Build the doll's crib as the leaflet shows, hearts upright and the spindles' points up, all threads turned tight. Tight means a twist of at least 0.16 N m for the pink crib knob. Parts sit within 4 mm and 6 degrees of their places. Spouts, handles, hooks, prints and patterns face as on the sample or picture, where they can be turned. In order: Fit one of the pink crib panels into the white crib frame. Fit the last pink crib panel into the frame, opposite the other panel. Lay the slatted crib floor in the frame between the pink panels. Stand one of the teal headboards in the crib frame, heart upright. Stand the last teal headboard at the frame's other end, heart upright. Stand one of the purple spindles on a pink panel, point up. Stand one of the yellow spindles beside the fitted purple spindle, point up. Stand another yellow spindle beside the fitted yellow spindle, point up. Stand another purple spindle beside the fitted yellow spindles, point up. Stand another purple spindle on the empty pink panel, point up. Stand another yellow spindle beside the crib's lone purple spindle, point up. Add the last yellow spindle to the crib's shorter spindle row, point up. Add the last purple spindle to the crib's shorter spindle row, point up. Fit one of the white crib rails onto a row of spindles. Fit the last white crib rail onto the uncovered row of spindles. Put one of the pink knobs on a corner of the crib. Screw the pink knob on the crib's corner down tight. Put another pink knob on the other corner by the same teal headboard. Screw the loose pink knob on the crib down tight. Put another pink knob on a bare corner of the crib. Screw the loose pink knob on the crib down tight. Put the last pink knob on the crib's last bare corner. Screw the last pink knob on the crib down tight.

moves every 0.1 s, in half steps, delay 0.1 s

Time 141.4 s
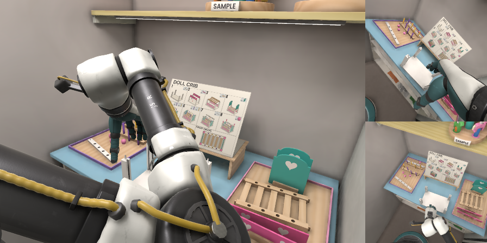C524 R465572377495600501525500597096t515488623i521606624m504606625r487607622l472604602e502552290

R481500506502512520500
R477498507503512524500
R475498508504514526500
R475496508504518529500
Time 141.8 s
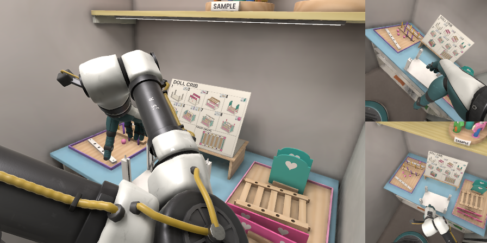C524 R461572378481598504533503595096t515488623i521606624m504606625r487607622l472604602e501553289

R474494510502520533500
R472492511502520538500
R471492512503522540500
R471488512502524541500
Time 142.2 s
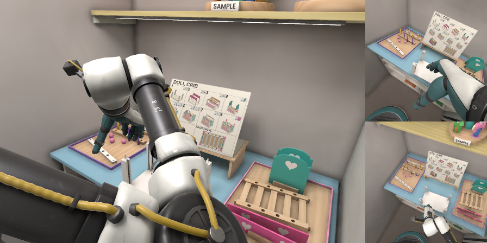C524 R456570380460591510543510590096t515488623i521606624m504606625r487607622l472604602e501553289

R472486514500526545500
R474482515498528549500
R475480514497530554500
R476478516495532555500
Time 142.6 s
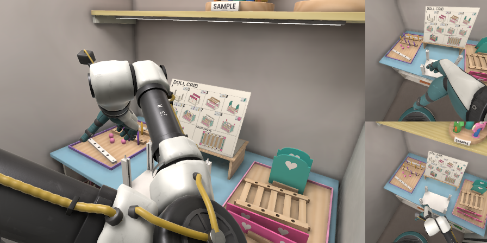C524 R450566383436575519554525580096t515488623i521606624m504606625r487607622l472604602e501553287

R479476519494534559500
R480472520492536560500
R486470520491536565500
R492468521488538567500
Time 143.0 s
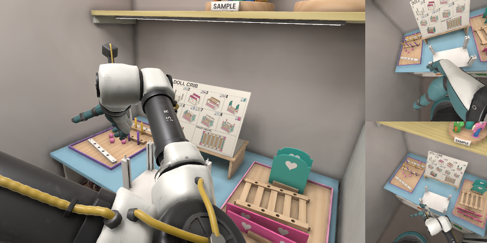C524 R445560387418546534556551566096t515488623i521606624m504606625r487607622l472604602e501553286

R499468523487538570500
R501466523484540573500
R508468525481540575500
R514468525480540577500
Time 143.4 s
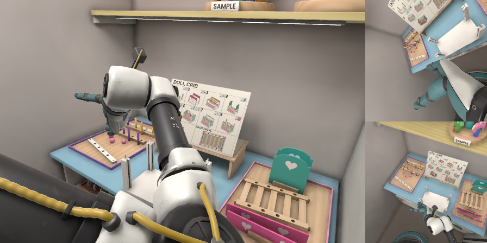C524 R445552392416509554539580546096t515488623i521606624m504606625r487607622l472604602e501553285

R521470524480540580500
R528474526477540582500
R535476525475540584500
R540480524474540588500
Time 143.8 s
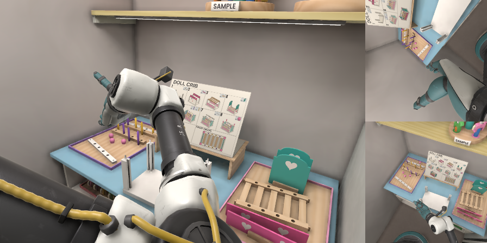C524 R451544398438479575500596527096t515488623i521606624m504606625r487607622l472604602e500554283

R544484522474538588500
R550490523473538591500
R553494520473536591500
R557500519475536592500
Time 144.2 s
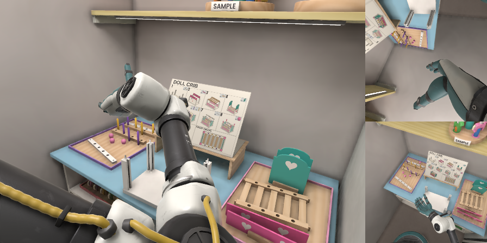C524 R462541403477468592449584517096t515488623i521606624m504606625r487607622l472604602e500554281

R560502516476536593500
R560508513476536593500
R562512512476534596500
R565516509479534596500
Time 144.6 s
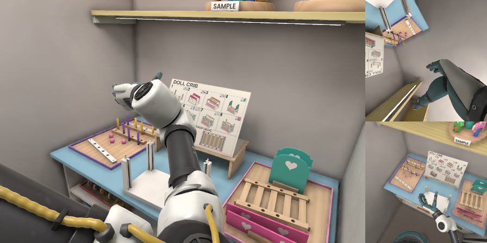C524 R476542406517483597412542523096t515488623i521606624m504606625r487607622l472604602e500553279

R573518510483536598500
R590518511487542603500
R627516513495554609500
R674510509507568604500
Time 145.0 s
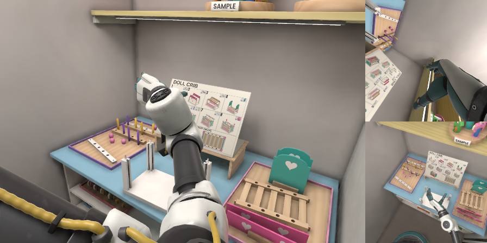C524 R493546408543515589412483545096t515488623i521606624m504606625r487607622l472604602e500554278

R711506500515578583500
R723508483514580557500
R713514469507576542500
R687524457502568533500
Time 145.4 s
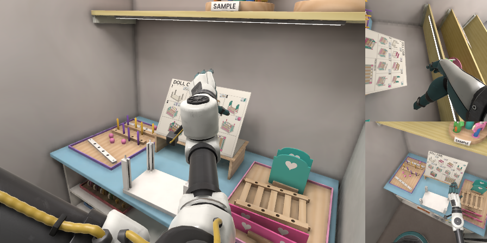C524 R535548406567539563464443574096t515488623i521606624m504606625r487607622l472604602e499556281

R660532451497560530500
R636540449493552528500
R612548451490544531500
R592554453488536532500
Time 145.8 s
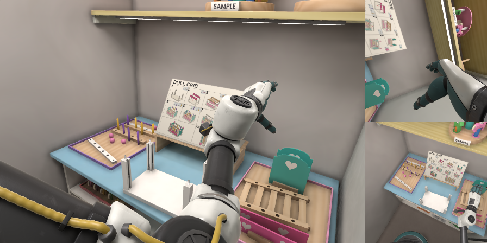C524 R566556395576556534507442581096t515488623i521606624m504606625r487607622l472604602e498558287

R573560456487530533500
R556564461485526535500
R540568464487520536500
R526566472488516538500
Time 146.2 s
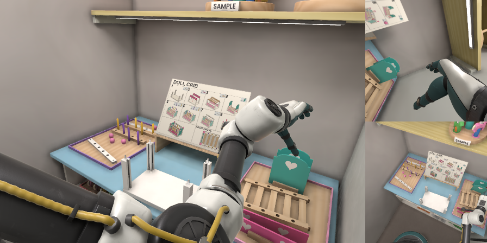C524 R580569386565575514536454581096t515488623i521606624m504606625r487607622l472604602e498558293

R513566475489512536500
R502562482489508536500
R492560485490502533500
R486554491491500532500
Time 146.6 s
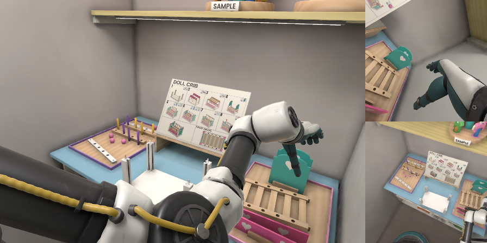C524 R582582381544590504551471581096t515488623i521606624m504606625r487607622l472604602e498558299

R479550495494498532500
R477542499495496531500
R474536501496494528500
R471530504496494525500
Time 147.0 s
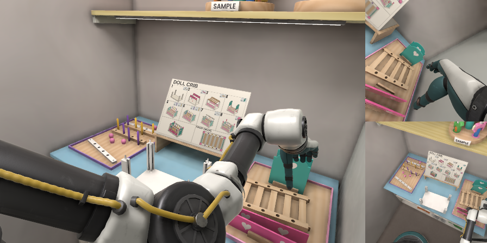C524 R578592380524597500554486583096t515488623i521606624m504606625r487607622l472604602e498558303

R471528504499494523500
R473522505499494520500
R476518506499494517500
R477514507500494516500
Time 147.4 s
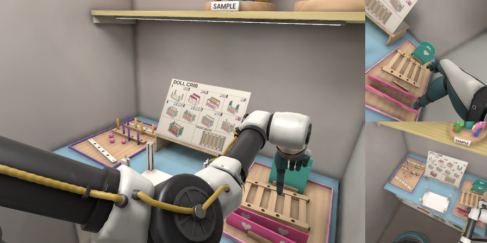C524 R572597381510600500552495585096t515488623i521606624m504606625r487607622l472604602e497557306

R480512504501494513500
R484508503501496510500
R489506502501496507500
R491504502
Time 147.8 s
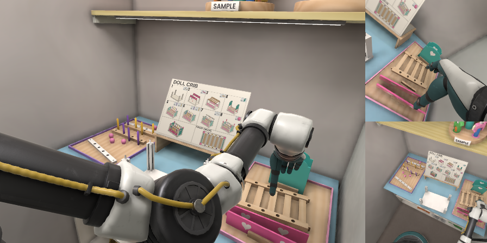C524 R569599382501600500549499587096t515488623i521606624m504606625r487607622l472604602e497557307

hold
hold
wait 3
R496500498
R494500500
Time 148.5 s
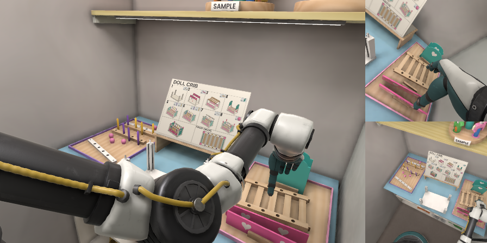C524 R568600382500600500549500587096t515488623i521606624m504606625r487607622l472604602e497557307

hold
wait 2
R497504500
R497514500e500512503
R499532499499500501500e501530501
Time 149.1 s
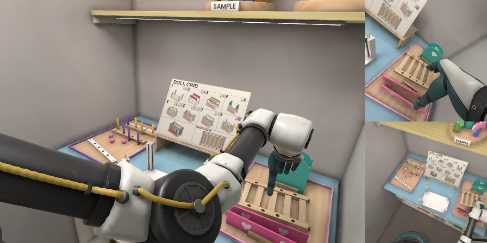C524 R568600382500600500549500587096t515488623i521606624m504606625r487607622l472604602e497557307

R497550497e503548500
R497558500e503554497
R497552500e504552496
R499540501e506546495
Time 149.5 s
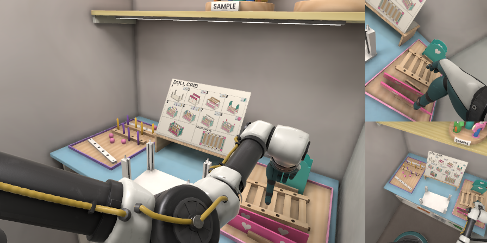C524 R568610382499600500549501587096t515488623i521606624m504606625r487607622l472604602e498567307

R497524500e507534493
R497508500
hold
hold
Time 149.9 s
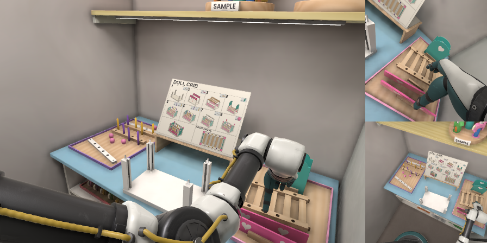C524 R568614382500600500549501587096t515488623i521606624m504606625r487607622l472604602e499572306

hold
hold
hold
Rr500499500
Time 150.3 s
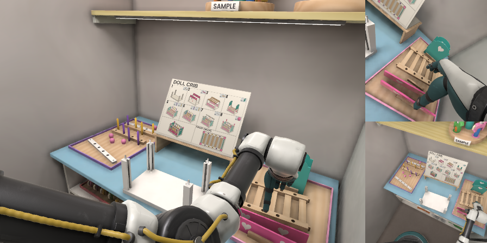C524 R568614382500600500549500587096t515488623i521606624m504606625r487607622l472604602e499571306

Ri501500500m501500500r500482501l500495503
Ri502500500r501452490l503467506
Rm502500500r502437461l507440489
Ri502500500r502454449l507441461
Rr502480458l502468454
